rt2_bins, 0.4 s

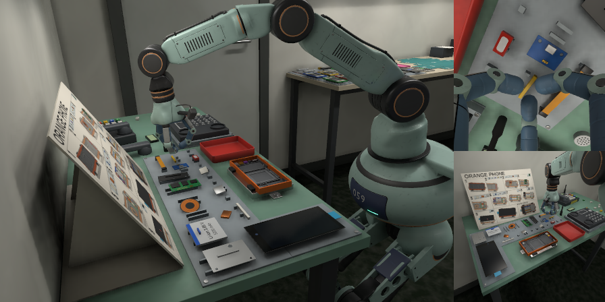R 551 -200 40, -13 0 -99, 99 4 -13, 15, tips 0 -15 132, 13 8 133, -13 7 133. Base. Camera 739 673 394, -33 -86 -38, -92 38 -4

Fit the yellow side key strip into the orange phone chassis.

0 133 117 111 127 131 124 228 128 128 128 128 128 128 128 128 128 128 128 128
